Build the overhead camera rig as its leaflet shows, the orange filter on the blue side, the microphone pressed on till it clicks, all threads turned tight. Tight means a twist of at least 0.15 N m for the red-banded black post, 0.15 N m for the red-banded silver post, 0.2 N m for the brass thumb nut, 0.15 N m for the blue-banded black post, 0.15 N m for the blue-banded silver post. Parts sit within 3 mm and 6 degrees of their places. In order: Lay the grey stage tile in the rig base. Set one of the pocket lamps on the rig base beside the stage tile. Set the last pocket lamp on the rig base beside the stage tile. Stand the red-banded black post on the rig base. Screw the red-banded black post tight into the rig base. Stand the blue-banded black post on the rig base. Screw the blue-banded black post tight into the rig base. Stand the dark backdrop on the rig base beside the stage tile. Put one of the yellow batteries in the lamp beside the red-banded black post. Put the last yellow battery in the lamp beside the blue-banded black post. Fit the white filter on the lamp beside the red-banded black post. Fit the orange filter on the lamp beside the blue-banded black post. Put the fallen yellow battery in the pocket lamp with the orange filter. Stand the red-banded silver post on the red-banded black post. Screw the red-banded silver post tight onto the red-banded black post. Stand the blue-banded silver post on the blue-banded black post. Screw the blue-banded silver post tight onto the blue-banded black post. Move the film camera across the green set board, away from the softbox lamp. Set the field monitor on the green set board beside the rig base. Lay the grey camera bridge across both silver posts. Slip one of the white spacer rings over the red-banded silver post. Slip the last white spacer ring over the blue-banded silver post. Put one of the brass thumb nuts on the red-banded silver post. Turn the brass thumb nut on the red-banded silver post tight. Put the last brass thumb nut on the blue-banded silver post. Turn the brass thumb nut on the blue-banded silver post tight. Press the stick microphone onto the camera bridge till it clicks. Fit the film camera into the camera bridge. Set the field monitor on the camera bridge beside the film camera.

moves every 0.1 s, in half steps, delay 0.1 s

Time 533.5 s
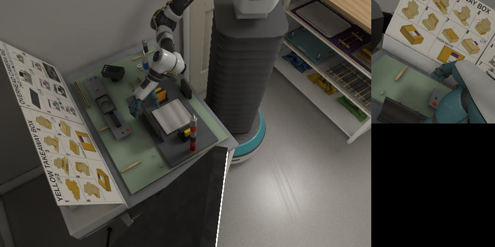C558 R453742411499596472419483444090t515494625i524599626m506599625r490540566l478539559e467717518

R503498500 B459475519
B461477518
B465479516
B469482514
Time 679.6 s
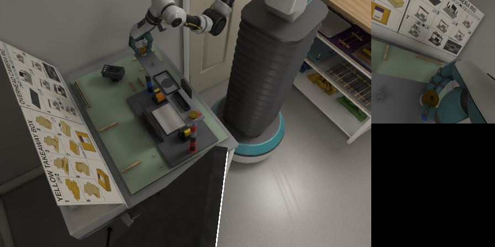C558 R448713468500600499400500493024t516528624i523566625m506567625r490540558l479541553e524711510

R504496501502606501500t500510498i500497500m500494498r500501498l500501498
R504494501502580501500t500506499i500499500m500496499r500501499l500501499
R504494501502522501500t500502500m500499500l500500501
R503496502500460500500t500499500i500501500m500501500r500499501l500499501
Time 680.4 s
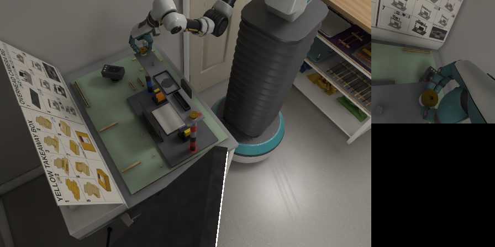C558 R449713468500600500400500498030t516524624i523569625m506570626r491540557l478541552e526709505

R501496498499380502500t500499500
R503496500497380500500r500500503
R506496499498380499500i500501500r500500503l500500502
R506494499498378499500t499499500
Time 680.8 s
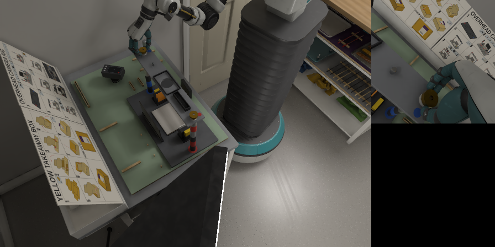C558 R448713468500600501433500426031t516524624i523569625m506571626r491540560l479541554e517712521

R504494498498378499500r500500502
R503494500498382499500t499505500i500496500m500494500r499500504l500498504
R503494500496408499500
R504494501496436499500i500496500
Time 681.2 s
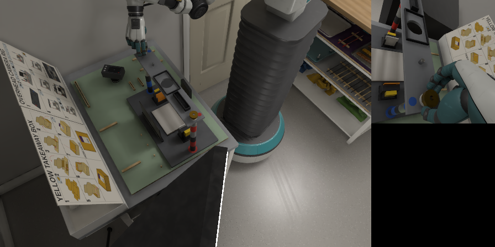C558 R448713468500600501509501400028t515525625i524568625m506568626r490540564l478539558e505702528

R504494501498468499500t500505499i500500499m500499499
R504494501500488500500t500510497i500499499m500497497r500500498l501501498
Rt500513496i499497499m500494497r500500497
Rl501501497
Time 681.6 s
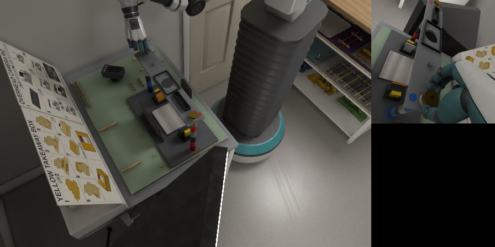C558 R449713468500600500529500404024t516527624i524567624m506567625r490540564l479539558e501696526

Ri499495499m500493498r500500497
Rt499507499i500497500m500495499r500500497l501500498
Rl500500498
Rt499508498r500501497l500500498
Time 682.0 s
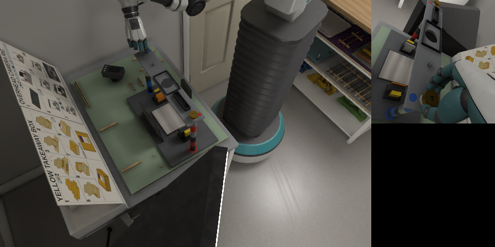C558 R449713468500600500529500404024t516527624i523566625m506567625r490540561l479540555e501696526

R503494500i500498500l500500498
hold
Rr500501498l500501498
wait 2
R504494498500516500500t498508498r500501499l500501499
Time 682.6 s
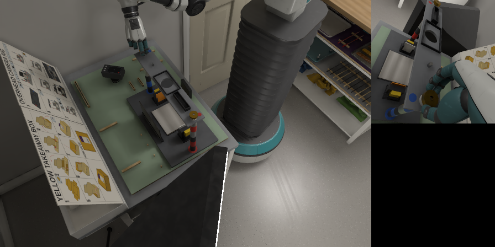C558 R448713468500600500529500404024t516527624i524566625m506567626r490542557l478541552e501696526

R504494498500536500500
R503494500502570501500
R503496500502600501500t500511497i499498499
R503496500500618500500t501512497m499494498
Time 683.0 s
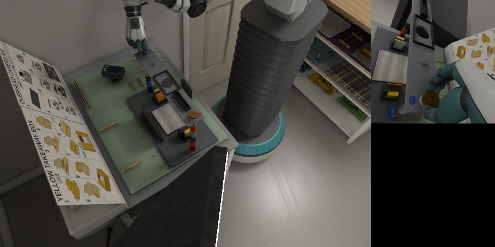C558 R449713468500600500505500400024t514527624i524565625m507567626r490542556l478542551e504701528

R503494500500622500500
R503494500500618500500t501513497i500496499m500493498
R503494500502616501500t501513497i500495499
R503494500502618501500
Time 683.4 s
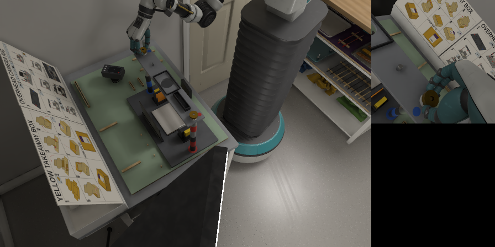C558 R449713468501600499431500428024t514527624i523565625m506567626r490543556l478542551e516712522

R503494500503622500500
R504496501503622500500
R504496501503620500500t501510498i499497499m499494498
R504494501503608500500t501509498i499498499
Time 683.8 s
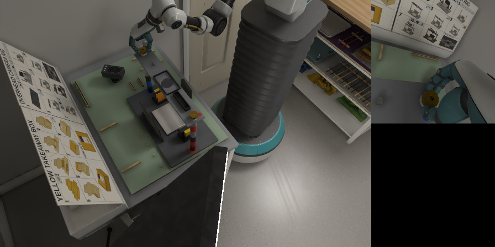C558 R448713467500600499400500501023t514527624i524565625m507567626r490543556l478542551e526710507

R504494501503586500500t501507498m500495498
R504494501503528500500t500503500i500499500m500498500
R504494501500466500500t500499500i501500500m500501500
R505494504500414500500t500497500i500502500m500503500
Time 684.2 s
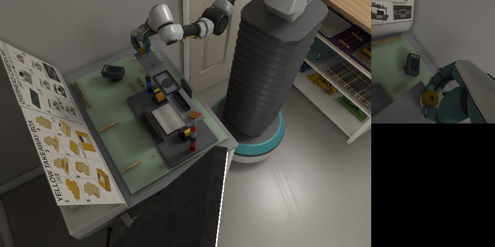C558 R448713467500600500416500554025t515527624i524566625m507568626r490543556l478542551e525701498

R503496502500390500500t499496500i500504500m500504500
R502498501500380500500
R503498500500380500500
R503496500499380502500r500499502l500499502
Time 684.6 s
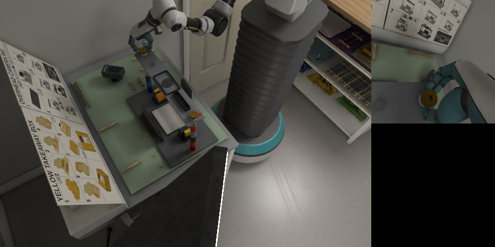C558 R449712468500600500401500489032t514523625i524570625m506571626r490543556l478542551e525710508

R504496498497382500500m500500499r500497503l501498503
R503496500498382499500t501500500r500498506l501498505
R504496501498380499500m500499499r500499504l500500504
R504496501498380499500i500501500r500500503l500500502
